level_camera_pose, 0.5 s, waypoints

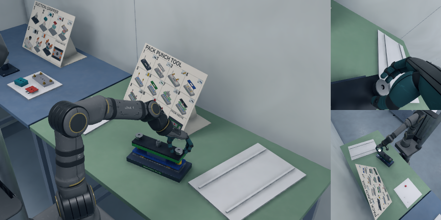R 44 904 1069, 0 100 0, 100 0 6, 37, tips 12 14 104, 20 64 105, 6 65 105. Base. Camera 1013, 0 56 83, 100 1 0
R511726517500600500600500506037t500500500i500500500m500500500 B500500500

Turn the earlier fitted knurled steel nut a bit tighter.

R511726517500600500600500506024t501504500i500492500m500490500
